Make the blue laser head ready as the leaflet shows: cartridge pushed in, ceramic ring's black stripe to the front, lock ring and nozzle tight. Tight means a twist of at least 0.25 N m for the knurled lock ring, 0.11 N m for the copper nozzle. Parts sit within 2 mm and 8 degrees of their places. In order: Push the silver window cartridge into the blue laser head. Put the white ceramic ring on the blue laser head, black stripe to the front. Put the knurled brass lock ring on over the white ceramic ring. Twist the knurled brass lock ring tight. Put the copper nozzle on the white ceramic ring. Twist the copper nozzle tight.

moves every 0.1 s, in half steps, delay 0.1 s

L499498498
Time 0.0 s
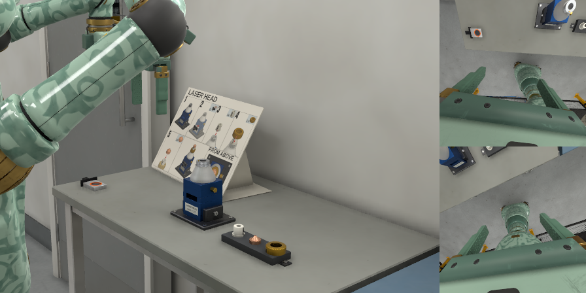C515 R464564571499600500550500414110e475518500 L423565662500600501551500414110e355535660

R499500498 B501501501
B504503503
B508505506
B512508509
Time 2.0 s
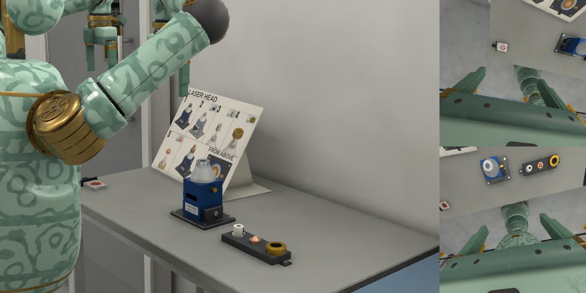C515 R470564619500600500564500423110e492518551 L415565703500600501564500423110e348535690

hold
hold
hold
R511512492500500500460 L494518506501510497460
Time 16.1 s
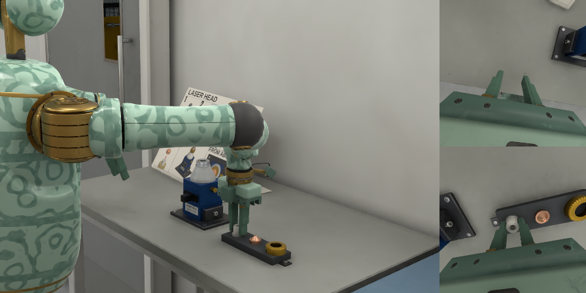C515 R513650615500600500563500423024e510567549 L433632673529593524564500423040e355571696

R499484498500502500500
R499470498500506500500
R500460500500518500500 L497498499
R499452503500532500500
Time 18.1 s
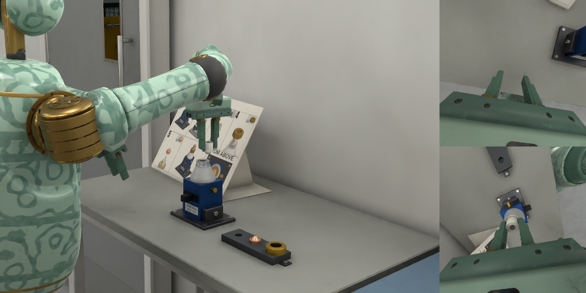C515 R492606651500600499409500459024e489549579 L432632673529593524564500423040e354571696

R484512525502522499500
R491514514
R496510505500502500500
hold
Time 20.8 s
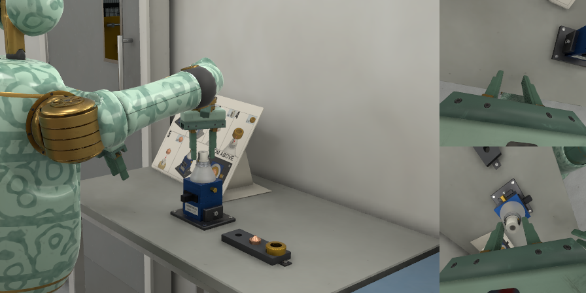C515 R490614655500600500405500468038e486555583 L432632673529593524564500423040e354571696

R499494498500500500524
R498476496
R504460491500498500500
R523458467500488500500
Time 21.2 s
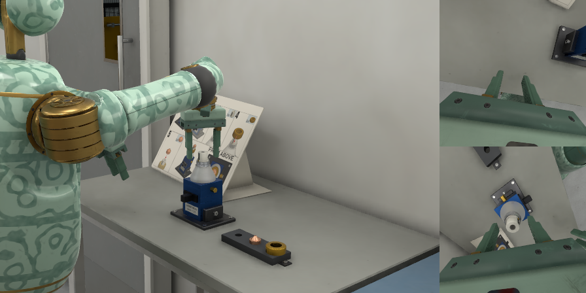C515 R490611655500600500405500468062e487552582 L432632673529593524564500423040e354571696

R540466440500476500500
R555482420500470500500
R561496410500468500500
R560508409498466501500
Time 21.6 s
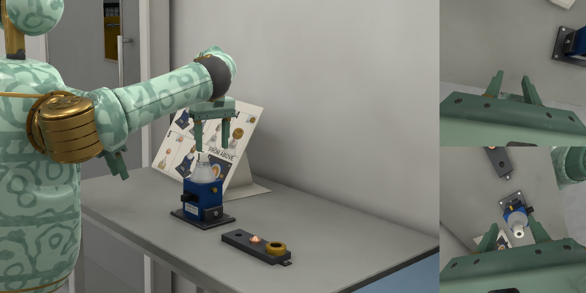C515 R499606641501600500413501451062e499547566 L432632673529593524564500423040e354571696

R561514410498466501500
R561522410498468501500e542514414
R559528411498468501500
R558534414498466501500
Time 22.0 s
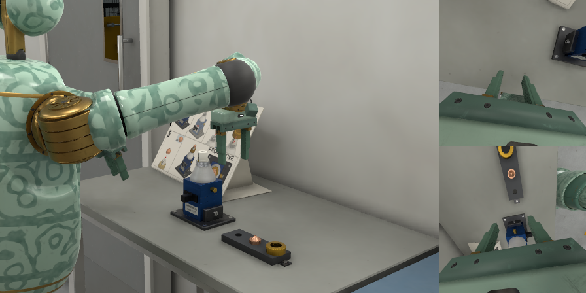C515 R513610622500600500428500431062e509550548 L432632673529593524564500423040e354571696

R556538418500468500500
R552548420500468500500
R551556422498468501500
R545564435498470501500
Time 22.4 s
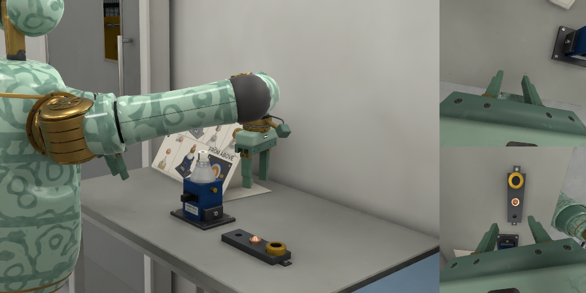C515 R525619604500600500448500415062e512554532 L432632673529593524564500423040e354571696

R537568446499472498500
R527566461499474498500
R517560473500480500500
R509550486500488500500
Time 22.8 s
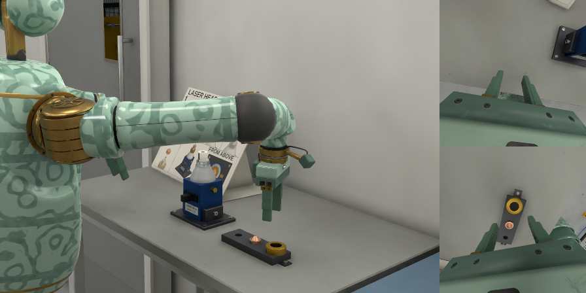C515 R532634593500600500467500406062e513561526 L432632673529593524564500423040e354571696

R503536494500494500500
R499520498
hold
hold
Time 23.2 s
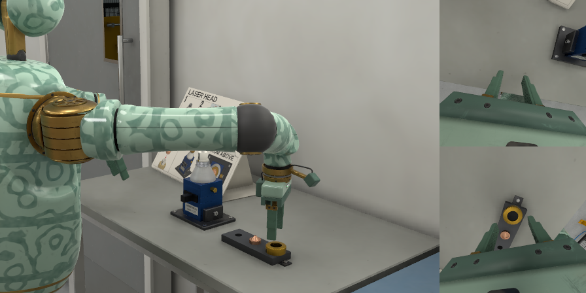C515 R533641592500600500471500404062e513564526 L432632673529593524564500423040e354571696

hold
R504512498
R506528494
R504536495
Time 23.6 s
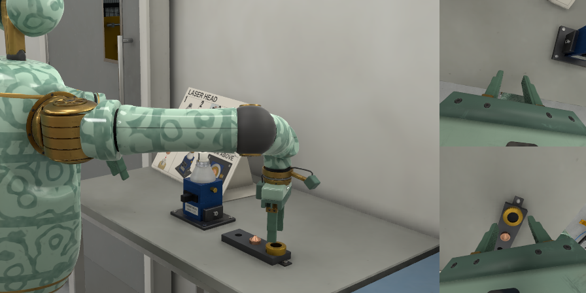C515 R534644591500600500471500404062e513565526 L432632673529593524564500423040e354571696

R502534499
R500528500
R497522499
hold
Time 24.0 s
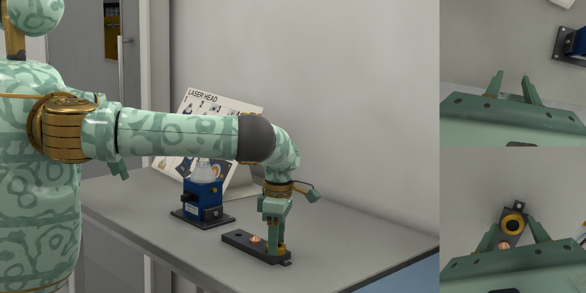C515 R534651591500600500471500404062e513569527 L432632673529593524564500423040e354571696

R500502500
hold
R500500500500500500476
R499498498
hold
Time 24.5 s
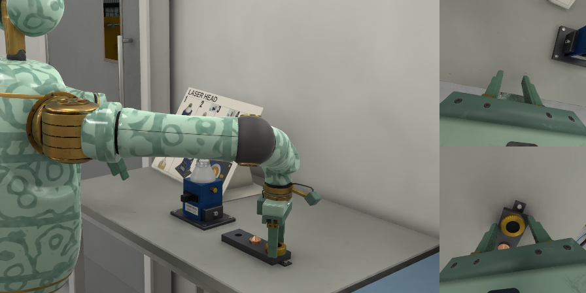C515 R534651591500600500471500404049e513569527 L432632673529593524564500423040e354571696

hold
hold
hold
R498480501
R498458501502498499500
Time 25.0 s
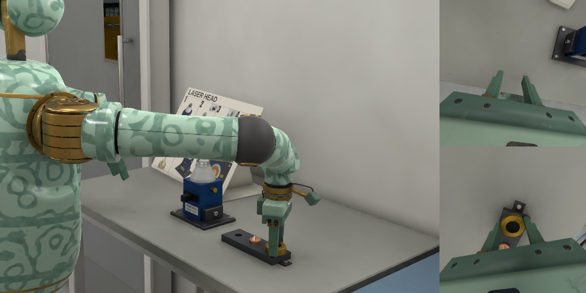C515 R534650591500600500471500404047e513568527 L432632673529593524564500423040e354571696

R495434507500488500500
R488416516500478500500
R478406528500474500500
R471406538498472501500
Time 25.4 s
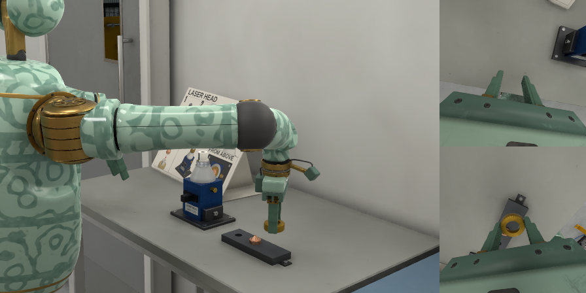C515 R531633595500600501484501401047e513559527 L432632673529593524564500423040e354571696

R462412552498470501500
R456420562500470500500
R452430567500470500500
R448438571500470500500
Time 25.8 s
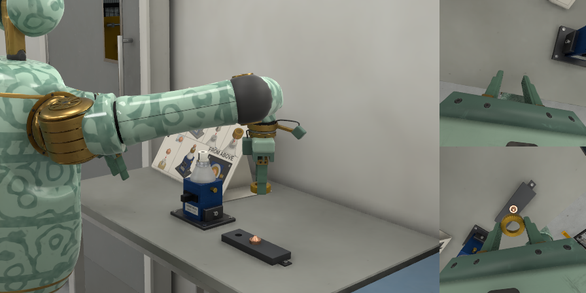C515 R522615608500600500507500400047e511550537 L432632673529593524564500423040e354571696

R446444577500470500500
R443452581500472500500
R440462582500472500500
R439468585502470499500
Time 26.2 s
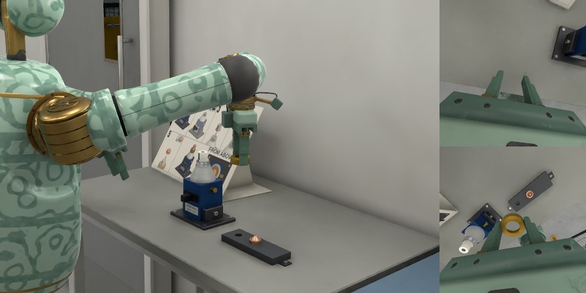C515 R510605626500600499529500404047e505544554 L432632673529593524564500423040e354571696

R439476585502470499500
R440486587500470500500
R442500581500472500500
R449514573502476499500
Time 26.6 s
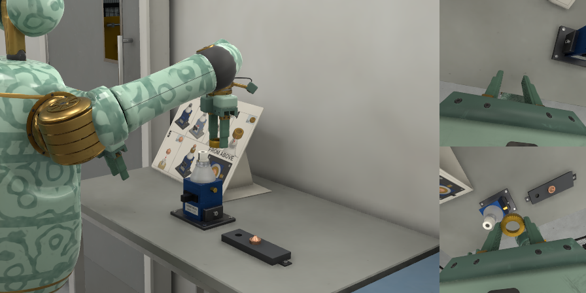C515 R497601645500600499550499414047e493544573 L432632673529593524564500423040e355571696

R461526558502480499500
R472534540502484499500
R486534521502490499500
R495528507
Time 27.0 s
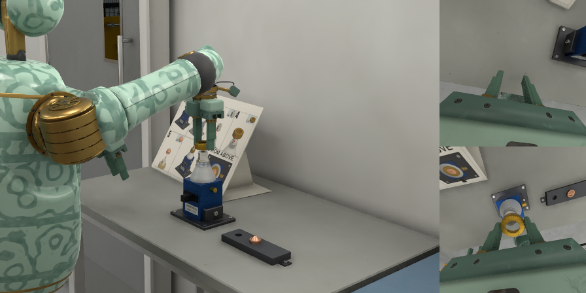C515 R490608654500600500560500420047e486549583 L432632673529593524564500423040e354571696

R498514501
R499504498
R499500498
hold
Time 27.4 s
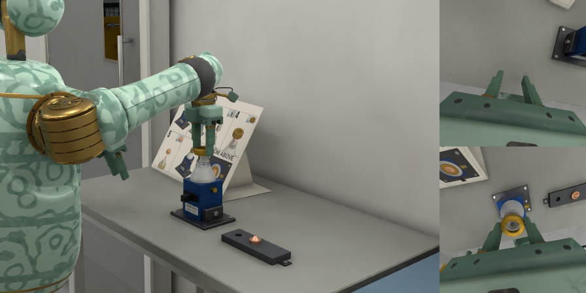C515 R490610655500600500561500420047e486550583 L432632673529593524564500423040e354571696

hold
R500500500
R498502501
R498504501
R499506498
R499508498
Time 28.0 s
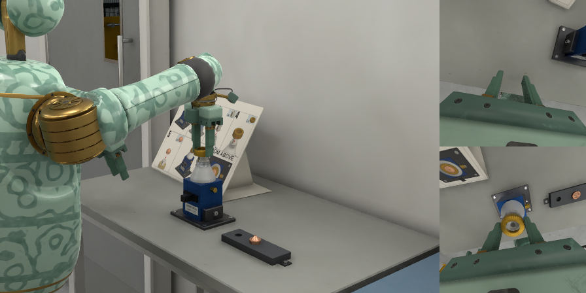C515 R490611655500600500561500420047e486551583 L432632673529593524564500423040e354571696

R499508498
R500508500
R500508500
R497508499
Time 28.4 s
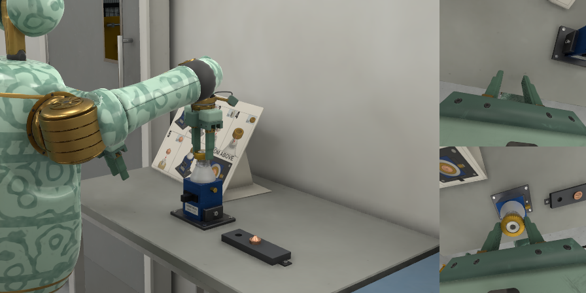C515 R490614655500600500560500420047e486552583 L432632673529593524564500423040e354571696

R497508499
R499508498
R499508498
hold
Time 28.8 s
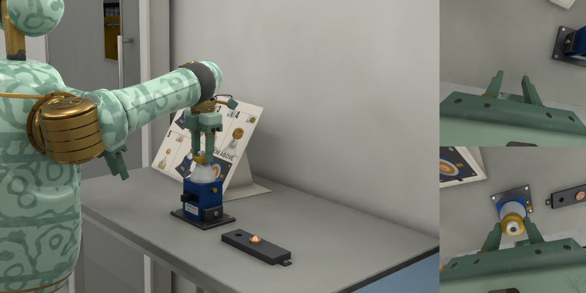C515 R490616655500600500561500420046e486553583 L432632673529593524564500423040e354571696

R499500498
hold
hold
R499500498500546500500
R499500498500594500500
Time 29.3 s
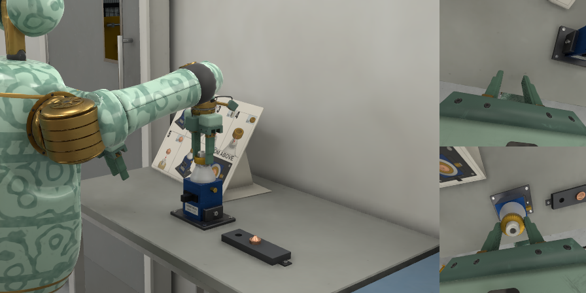C515 R490616655500600500549500413047e486553583 L432632673529593524564500423040e354571696

R499500498500608500500
R499500498500608500500
R499500498500608500500
R499500498500610500500
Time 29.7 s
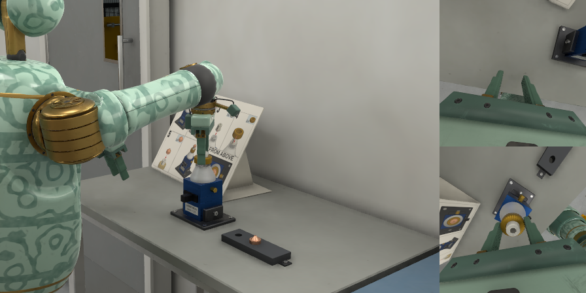C515 R490616655500600500469500405047e486554583 L432632673529593524564500423040e354571696

R499500498500610500500
R499500498500610500500
R499500498500608500500
R498500496500608500500
